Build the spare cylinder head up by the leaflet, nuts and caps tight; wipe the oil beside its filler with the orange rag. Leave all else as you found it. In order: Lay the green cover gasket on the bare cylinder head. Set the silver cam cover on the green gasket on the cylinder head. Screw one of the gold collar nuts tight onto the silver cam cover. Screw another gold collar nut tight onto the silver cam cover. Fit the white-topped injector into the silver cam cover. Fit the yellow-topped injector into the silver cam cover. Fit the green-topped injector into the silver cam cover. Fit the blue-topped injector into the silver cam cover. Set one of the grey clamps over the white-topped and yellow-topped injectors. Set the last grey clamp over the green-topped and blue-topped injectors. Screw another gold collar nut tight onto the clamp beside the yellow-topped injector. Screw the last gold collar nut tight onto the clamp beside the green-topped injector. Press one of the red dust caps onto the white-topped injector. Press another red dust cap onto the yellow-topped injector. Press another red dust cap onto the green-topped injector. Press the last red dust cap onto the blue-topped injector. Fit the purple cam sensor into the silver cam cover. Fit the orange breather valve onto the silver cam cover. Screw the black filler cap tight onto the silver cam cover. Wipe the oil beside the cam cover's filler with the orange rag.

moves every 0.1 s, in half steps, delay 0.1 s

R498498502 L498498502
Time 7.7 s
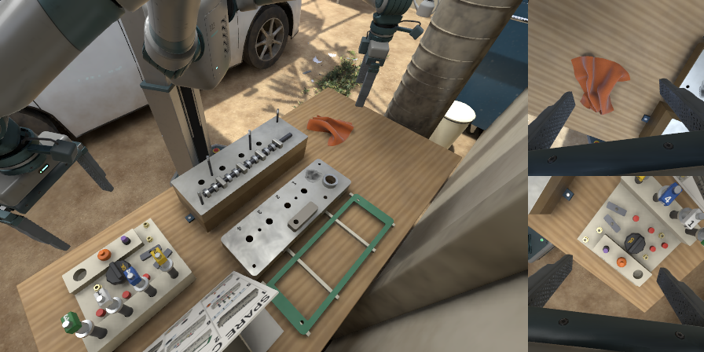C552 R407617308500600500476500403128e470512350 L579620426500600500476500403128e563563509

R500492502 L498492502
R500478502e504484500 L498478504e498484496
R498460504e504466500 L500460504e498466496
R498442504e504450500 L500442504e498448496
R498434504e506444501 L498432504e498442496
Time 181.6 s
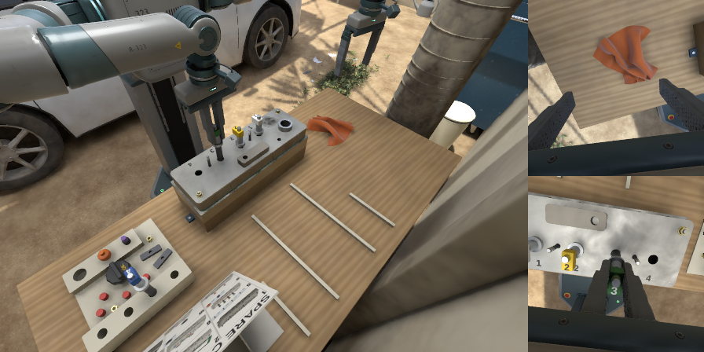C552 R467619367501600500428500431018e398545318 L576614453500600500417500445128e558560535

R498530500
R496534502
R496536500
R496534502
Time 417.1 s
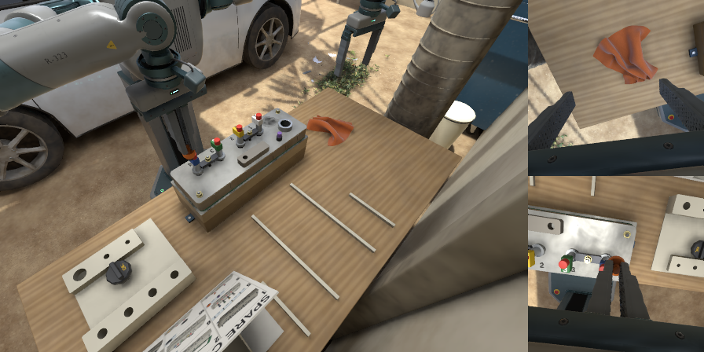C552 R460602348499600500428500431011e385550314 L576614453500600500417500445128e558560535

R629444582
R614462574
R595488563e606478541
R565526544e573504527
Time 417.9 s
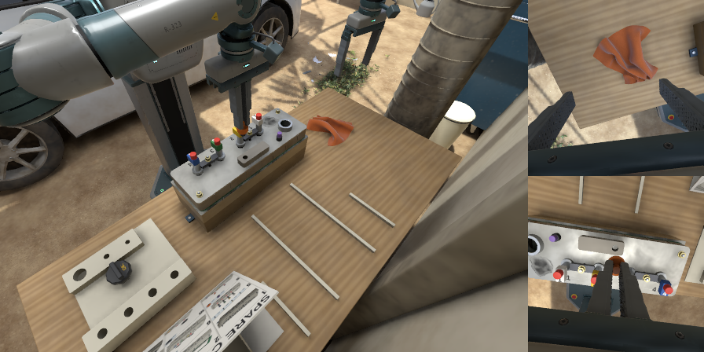C552 R486607365500600500428500431011e413550322 L576614453500600500417500445128e558561535

R496544502
hold
hold
hold
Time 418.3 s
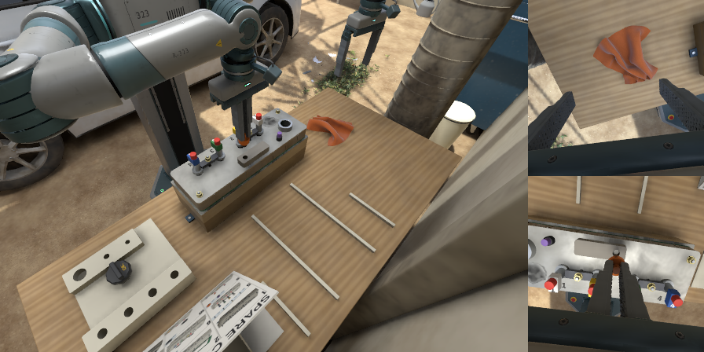C552 R486613365500600501428500431011e413554321 L576614453500600500417500445128e558561535

hold
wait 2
R494498499
hold
hold
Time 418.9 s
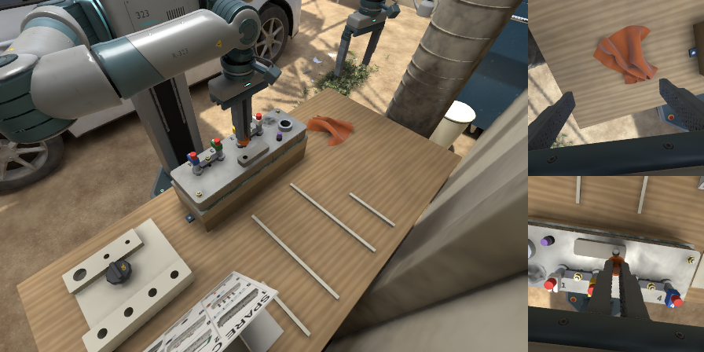C552 R485613365500600501428500431011e413554321 L576614453500600500417500445128e558561535

hold
hold
R498514500
R498530500
R500544500
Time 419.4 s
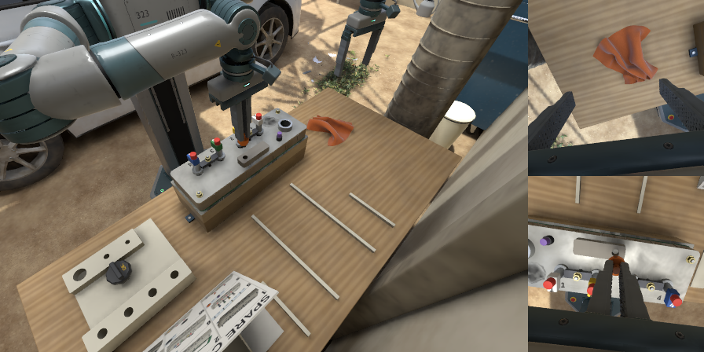C552 R485614365500600501428500431011e413555321 L576614453500600500417500445128e558561535

R500546500500500500500
R500544500
R500540502
R498530502500500500500
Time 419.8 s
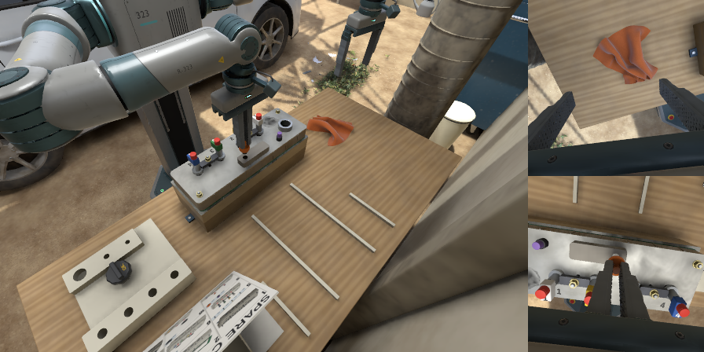C552 R486622364500600501428500431011e413560320 L576614453500600500417500445128e558561535

R498524502
R496520500
R496518500
R496514500
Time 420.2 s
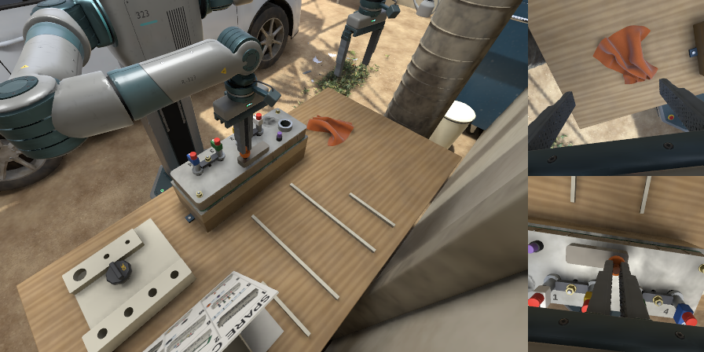C552 R486625365500600500428500431011e413562320 L576614453500600500417500445128e558561535

hold
hold
R498512500
R498516500
R498520500
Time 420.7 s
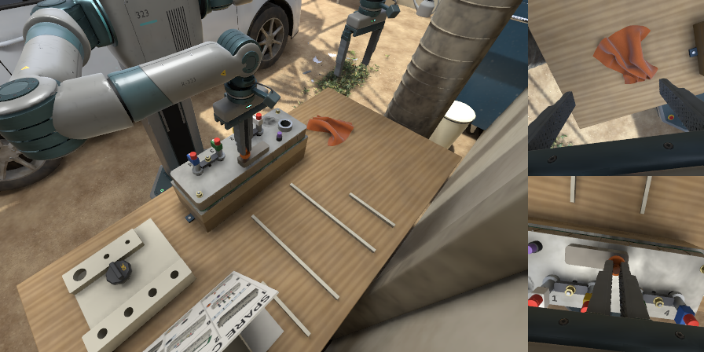C552 R486626365500600501428500431011e413562320 L576614453500600500417500445128e558561535

R498524500
R498528500
R496532500
hold
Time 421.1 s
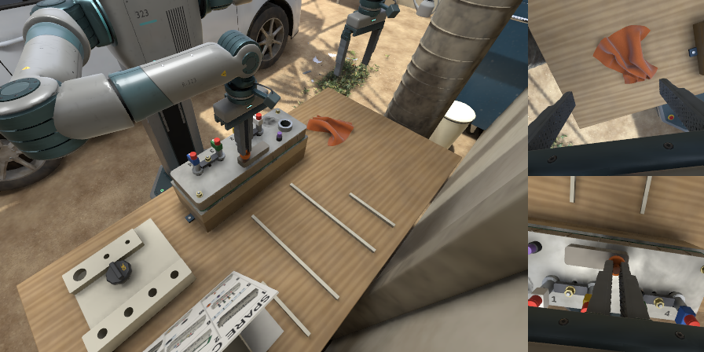C552 R486627365500600500428500431011e414563320 L576614453500600500417500445128e558561535

hold
hold
R496510500
R498498500e504490502
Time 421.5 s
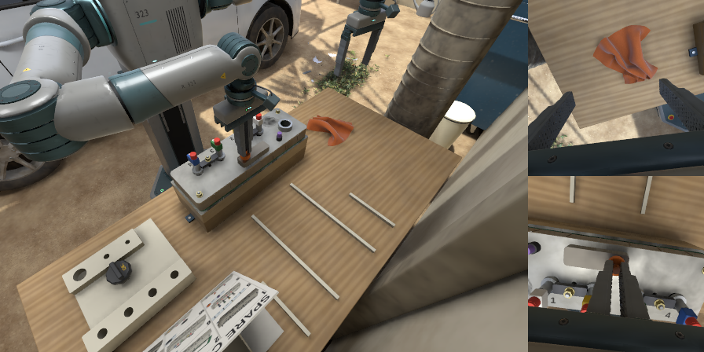C552 R486628365500600500428500431011e413563320 L576614453500600500417500445128e558561535

R498496500e504490502
hold
hold
R496494500500500500500
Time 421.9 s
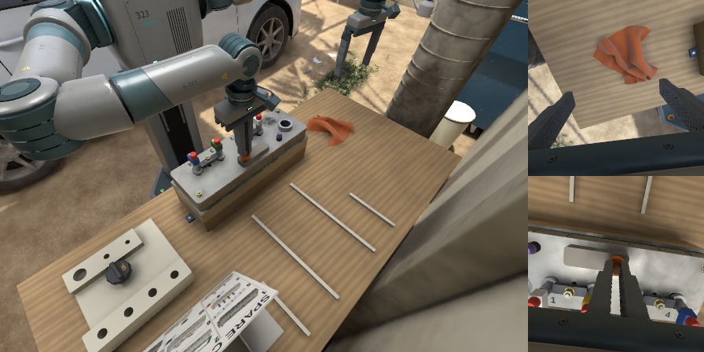C552 R486628365499600501428500431011e413562320 L576614453500600500417500445128e558561535

hold
hold
R496498500
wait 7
R496498500500500500512
hold
hold
